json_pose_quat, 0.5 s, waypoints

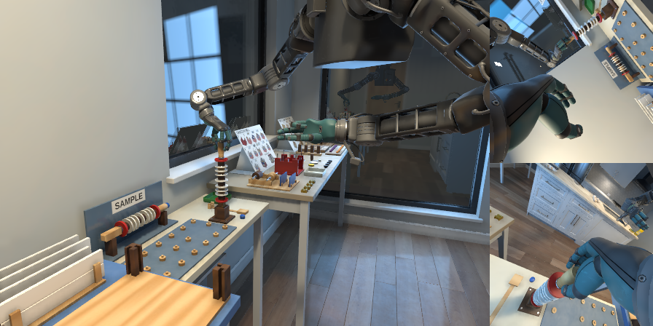R 349 -442 319, 0 0 -100, -79 62 0, 35, tips 15 22 125, 24 72 126, 6 72 126, -10 40 66. L 188 42 430, 97 23 -2, -23 97 -1, 45, tips 15 -17 124, 24 -77 126, 7 -77 125, -10 -40 66. Base. Camera 414 939 557, -12 -97 -22, -99 12 0
{"right": {"position": [0.349, -0.442, 0.319], "rotation": [0.002, 0.437, -0.900, 0.001], "gripper": 0.035, "thumb": [0.015, 0.022, 0.125], "index": [0.024, 0.072, 0.126], "middle": [0.006, 0.072, 0.126], "ring": [-0.010, 0.040, 0.066]}, "left": {"position": [0.188, 0.042, 0.430], "rotation": [0.696, -0.084, 0.709, 0.077], "gripper": 0.045, "thumb": [0.015, -0.017, 0.124], "index": [0.024, -0.077, 0.126], "middle": [0.007, -0.077, 0.125], "ring": [-0.010, -0.040, 0.066]}, "base": [0.000, 0.000, 0.000]}

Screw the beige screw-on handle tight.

{"right": {"position": [0.349, -0.439, 0.317], "rotation": [0.002, 0.435, -0.900, 0.002], "gripper": 0.013, "thumb": [0.015, 0.031, 0.124], "index": [0.024, 0.064, 0.125], "middle": [0.006, 0.063, 0.125]}}
